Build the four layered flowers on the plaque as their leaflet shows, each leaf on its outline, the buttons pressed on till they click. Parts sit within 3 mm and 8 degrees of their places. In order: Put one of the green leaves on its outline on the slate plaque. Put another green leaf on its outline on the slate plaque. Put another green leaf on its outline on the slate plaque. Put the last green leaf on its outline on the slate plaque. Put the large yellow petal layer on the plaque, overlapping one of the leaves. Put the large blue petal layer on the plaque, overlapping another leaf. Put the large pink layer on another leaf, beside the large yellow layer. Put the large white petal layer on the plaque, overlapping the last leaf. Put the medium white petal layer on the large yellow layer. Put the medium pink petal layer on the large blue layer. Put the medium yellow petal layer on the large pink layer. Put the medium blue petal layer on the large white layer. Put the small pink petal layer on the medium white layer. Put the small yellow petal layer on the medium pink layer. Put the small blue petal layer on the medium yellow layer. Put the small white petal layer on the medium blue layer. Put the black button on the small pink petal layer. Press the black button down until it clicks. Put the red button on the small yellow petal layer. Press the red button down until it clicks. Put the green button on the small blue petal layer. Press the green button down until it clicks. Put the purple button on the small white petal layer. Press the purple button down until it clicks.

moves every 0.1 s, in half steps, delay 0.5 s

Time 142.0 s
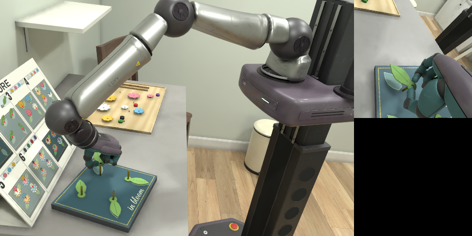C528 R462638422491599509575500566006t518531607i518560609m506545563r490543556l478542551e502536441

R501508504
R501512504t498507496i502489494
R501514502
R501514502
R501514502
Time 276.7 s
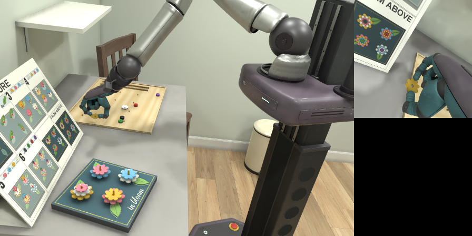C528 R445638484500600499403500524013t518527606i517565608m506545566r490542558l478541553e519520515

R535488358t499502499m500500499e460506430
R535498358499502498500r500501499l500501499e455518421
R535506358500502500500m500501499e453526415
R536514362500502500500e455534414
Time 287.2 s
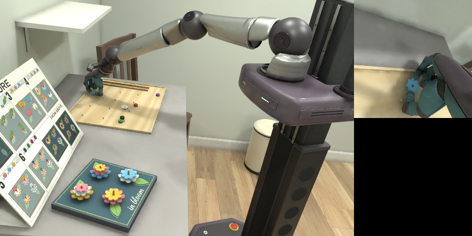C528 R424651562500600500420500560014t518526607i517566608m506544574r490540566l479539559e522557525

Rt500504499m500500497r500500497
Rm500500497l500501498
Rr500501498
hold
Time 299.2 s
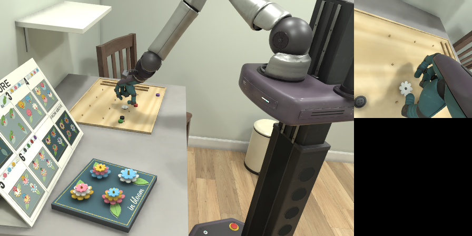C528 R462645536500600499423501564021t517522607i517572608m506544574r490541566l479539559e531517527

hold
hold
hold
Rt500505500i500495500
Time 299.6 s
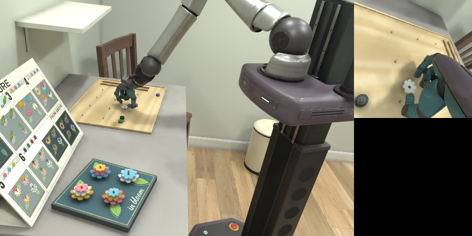C528 R462650535500600500423500563021t517522607i517572608m506544574r490541566l479539559e530522528

hold
Ri501495500
Rt500502500i500495500
Rt500502500i500495500
Rt500499500i500499500
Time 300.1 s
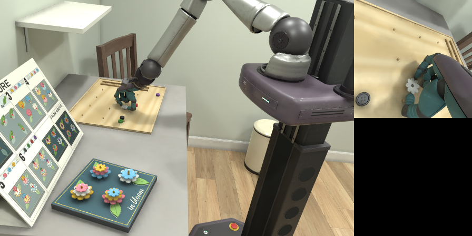C528 R462651535500600501422500563021t517522607i517572608m506544574r490541566l479539559e530523529

Rt500501499i501497498m500500499r500500499
Rt500502498m500500497r500500497l500500498
Rt501504498i501495498
R502500499m500500497r500500497l501500497
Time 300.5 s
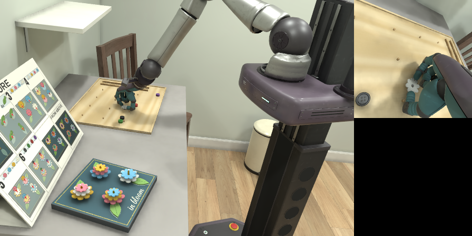C528 R462651536500600501422500563013t517526607i517566608m506544574r490541566l479539559e530523529

Rt500503499m500500497r499500497
Rl500501498
hold
hold
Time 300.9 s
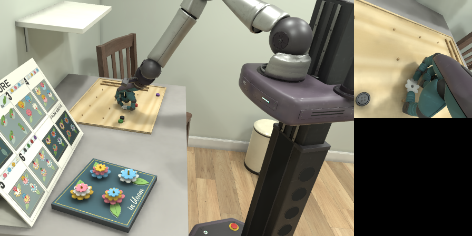C528 R462651535500600501422500563013t517526606i518565608m506544572r490541564l479539558e530523529

R502486499
R504472495
R505458474500498500500
R510454447500496500500e508456487
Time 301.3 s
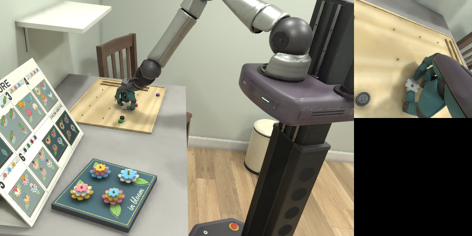C528 R462651535500600501422500563013t518527607i518565608m506544569r490541561l478540555e530524529

R516460412500492500500e500466483
R521470386500490500500e493476480
R525480368500488500500e485482476
R525484358500486500500e477490473
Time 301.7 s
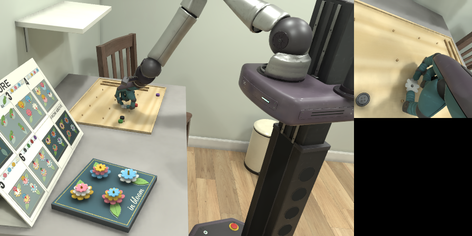C528 R462647534500600501422500563013t518527607i518565608m506544569r490541561l478540555e530521528

R526486355500486500500
R526484355500486500500
R524480356498484501500e465492454
R525480358500484500500e464492452
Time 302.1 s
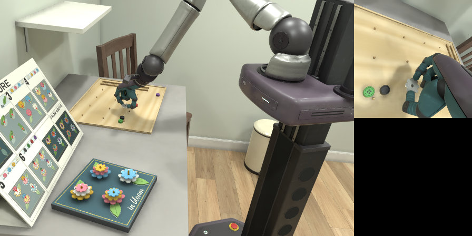C528 R465643520500600501420500559013t518527607i518565608m506544569r490541561l478540555e530516525

R525480358500484500500e463498451
R527480359500484500500e459500446
R525478358499484498500e459496439
R525474358499484498500e460496437
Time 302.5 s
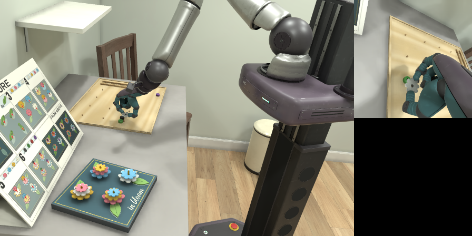C528 R468641497500600501415499553013t518527607i518565608m506544569r490541561l478540555e525514519

R525474358499484498500
R525476358500484500500
R525484358500484500500
R525490358500486500500e456518415
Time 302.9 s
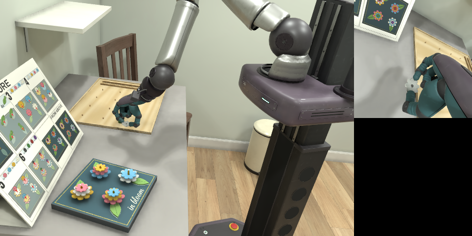C528 R472638475500600501411499546013t518527607i518565608m506544569r490541561l478540555e519514511

R527498357498486501500e456528413
R525502361498486501500e459532413
R525508373498488501500e463534415
R521512392500490500500e469536423
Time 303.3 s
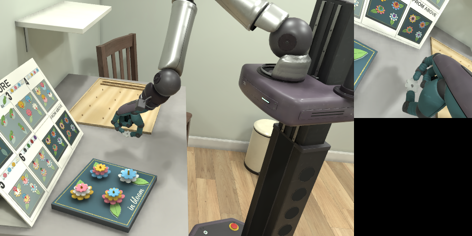C528 R476634450500600501407500537013t518527607i518565608m506544569r490541561l478540555e512514499

R516516422
R511516452500496500500
R506514475
hold
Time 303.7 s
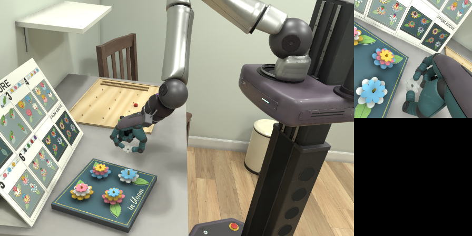C528 R480634429500600500405500530013t518527607i518565608m506544569r490541561l478540555e506518485

hold
hold
hold
hold
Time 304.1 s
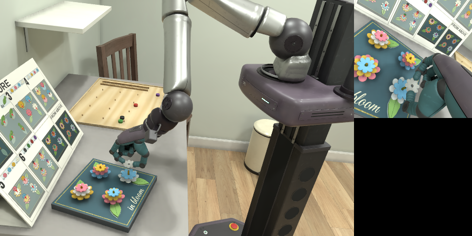C528 R481637421500600500404500528013t518527607i518565608m506544569r490541561l478540555e503522478

hold
R502500503
R501500504
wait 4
R501502502493498500500
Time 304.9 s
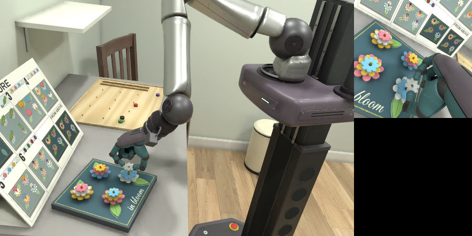C528 R481637421500600500404500528013t518527607i518565608m506544569r490541561l478540555e502523477

R501506502487496500500
R501510504
R502510503
R501512502496500501500
R503512500
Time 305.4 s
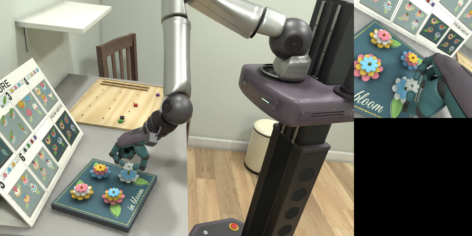C528 R481638421500600499404500527013t518527607i518565608m506544569r490541561l478540555e502523478

R501512502t499503498r500501500
R501512502
R501512502
R503512500t499502499i501496499
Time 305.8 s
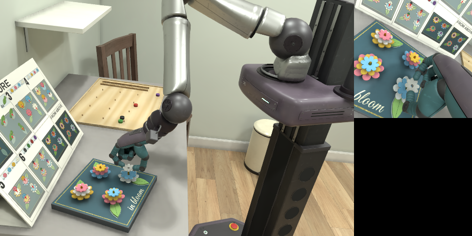C528 R481639421500600494404502526013t518527607i518565608m506544569r490541561l478540555e503524480

Rt500501500i500499500
Rt500499500i500501500
R501500502t500496500i499503500
Rt499494500i499505500
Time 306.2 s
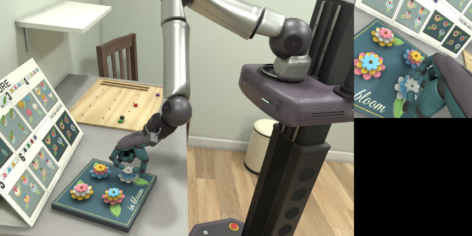C528 R481642421500600494404501527012t518527607i518565608m506544569r490541561l478540555e502526480

Ri499506500m500500503r500500502l500500502
Ri500504499m500500504
Rt500500499i500502499m500500504r500500502
Rm500500503r500500502l500500502
